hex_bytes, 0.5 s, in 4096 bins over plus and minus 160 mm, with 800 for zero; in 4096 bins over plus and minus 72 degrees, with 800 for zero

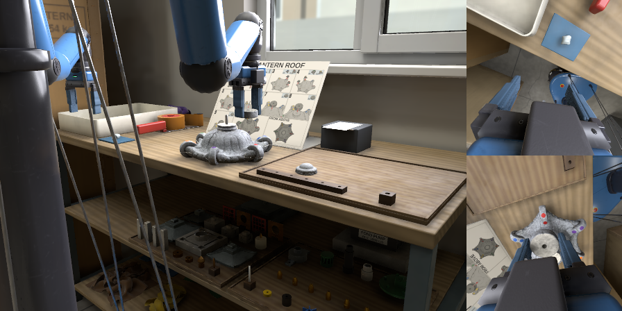R 39 158 1072, 0 100 0, -73 0 -69, 56. L -491 175 1285, 0 100 0, 90 0 -44, 94. Base. Camera 296, 0 25 97, 100 1 0

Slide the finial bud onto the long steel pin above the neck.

6238147D57FA7FA7BC72E800800800800800800000800800800
